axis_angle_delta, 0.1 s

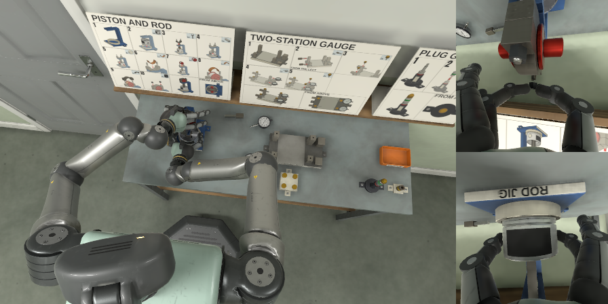R 562 59 56, 87 0 -50, 0 100 0, 77, tips 0 -52 145, 23 78 145, 0 43 145, -23 77 145. L 599 54 230, 71 -20 -67, 26 97 -1, 7, tips 0 14 129, 23 -84 142, 0 -10 131, -23 -84 142. Base. Camera 156 -157 1307, 27 3 -96, 12 -99 0

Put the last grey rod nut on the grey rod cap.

right position: 0.0 0.0 0.1; gripper: 6.2; thumb: 0.0 1.4 -0.1; index: 0.0 0.1 0.0; middle: 0.0 -2.0 -0.3; ring: 0.0 0.1 0.0
left position: -0.1 0.1 -0.3; rotation: 0.80 -0.59 -0.10 0.3; gripper: 0.0; thumb: 0.0 -0.4 -0.2; index: 0.0 0.0 0.0; middle: 0.0 0.6 -0.4; ring: 0.0 0.0 0.0
base: 0.0 0.0 0.0
